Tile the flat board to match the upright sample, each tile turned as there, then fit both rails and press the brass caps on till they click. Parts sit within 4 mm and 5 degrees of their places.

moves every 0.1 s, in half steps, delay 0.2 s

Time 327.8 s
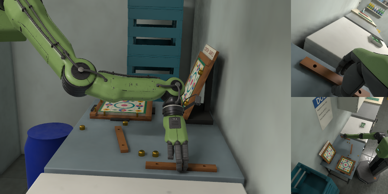C516 R529610447509600499496499400036t515521624i523572625m507572625r490540566e453550458

hold
Rt500503500i500497500m500497500
Rt500504500i500496500m500496500
Ri500496500
Rt500503500i500496500m500496500
Rt500503500i500496500m500496500
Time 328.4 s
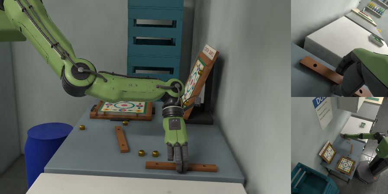C516 R529610447510600499496499400030t515524624i523569625m506569625r490540566e453551458

Ri500496500m500496500
Rt500503500i500496500m500496500
Rt499500500i500496500m500496500
Ri501500500m500501500
Rt501511498i499496499m500497499r500500498
Rt502522493i499492497m499492496r500500497
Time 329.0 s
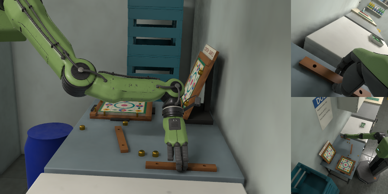C516 R529610447510600499496499400023t515526624i524564625m507564625r490540566e453551458

Rt503528490i498487495m499487494
Rr500500497
R498494501i498485495m499486494r500500497
R498488501499500498500m499486495
R500478500497500499500r500500497
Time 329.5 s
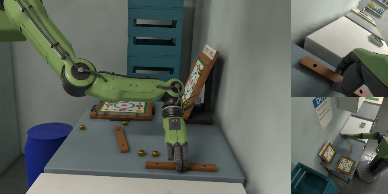C516 R529610447510600499496499400019t515529624i524564625m506564624r490540563e453551458

R500470500m500487495
R500462500496502502500
R496462502496500500500r500501497
R476472511493494499500
R452486521493488499500
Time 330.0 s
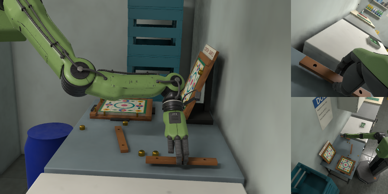C516 R529605447510599497496497400019t515529624i524563625m506563625r490540559e453550456

R425494529490482499500r500501499
R408494532492476498500
R395494532492474498500
R393494528495474498500
R390498523497476499500
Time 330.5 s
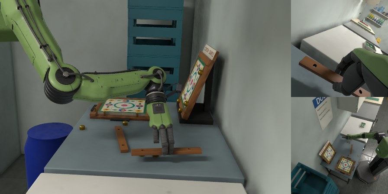C516 R516600452512599491508490401019t515529624i524563625m506563625r490542556e442553447

R390498519500476500500
R389500517503478501500
R388500515505482502500
R389502513509486504500
R392504511510488506500
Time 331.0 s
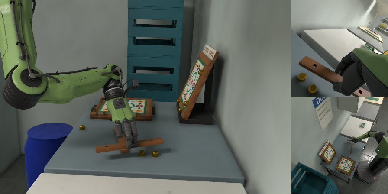C516 R488599457516598492529488405019t515529624i524563625m506563625r490542556e423551430

R402506508509492509500
R419504505509494509500
R450504504
hold
hold
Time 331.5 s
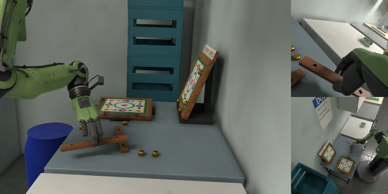C516 R462599459512599501538496408019t515529624i524563625m506563625r490542556e409544420

hold
hold
hold
B500500502
B500500508
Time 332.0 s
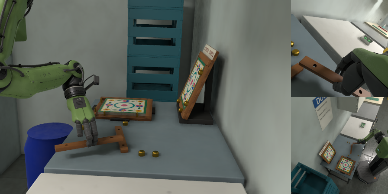C516 R460600460511599502539498408019t515529624i524563625m506563625r490542556e407544419

B500500517
B500500528
B500500537
R499498503 B500500546
B500500554
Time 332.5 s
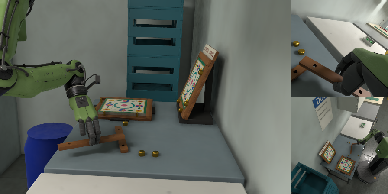C516 R462600464511599503543498410019t515529624i524563625m506563625r490542556e411544421

B500500561
R501500502 B500500568
B500500573
R501500502500498500500 B500500578
B500500582
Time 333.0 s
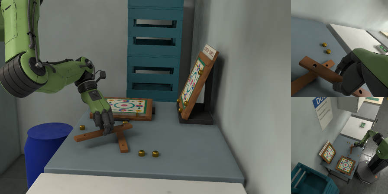C516 R469599485510599505559498420019t515529624i524563625m506563625r490542556e427544433

B500500585
B500500587
B500500588
B500500587
B500500585
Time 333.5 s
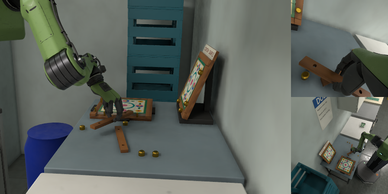C516 R472600517508599507581498441019t515529624i524563625m506563625r490542556e447544455

B500500583
B500500579
B500500575
B500500569
B500500562
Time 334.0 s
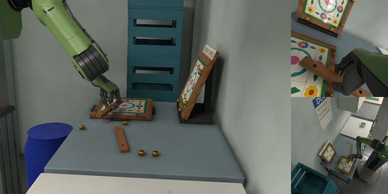C516 R464599550505599509594498467019t515529624i524563625m506563625r490542556e459544483

B500500554
B500500546
B500500538
R501500498 B500500529
B500500519
